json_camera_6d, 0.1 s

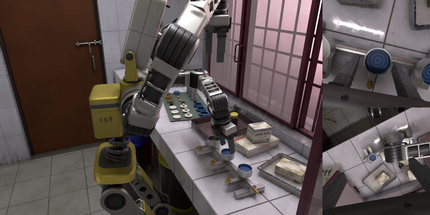R 169 -170 833, 4 92 40, -12 -39 91, 110. L 267 157 1057, 27 85 46, 34 36 -87, 57. Base. Camera 1506, -4 -92 -40
{"right": {"position": [0.169, -0.170, 0.833], "rotation": [-0.992, 0.082, -0.098, -0.123, -0.392, 0.912], "gripper": 0.110}, "left": {"position": [0.267, 0.157, 1.057], "rotation": [0.903, -0.386, 0.191, 0.338, 0.361, -0.869], "gripper": 0.057}, "base": [0.000, 0.000, 0.000]}

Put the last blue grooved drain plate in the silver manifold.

{"right": {"position": [0.168, -0.170, 0.834], "rotation": [-0.992, 0.082, -0.098, -0.123, -0.392, 0.912], "gripper": 0.110}, "left": {"position": [0.260, 0.136, 1.086], "rotation": [0.891, -0.405, 0.206, 0.363, 0.360, -0.859], "gripper": 0.057}, "base": [0.000, 0.000, 0.000]}
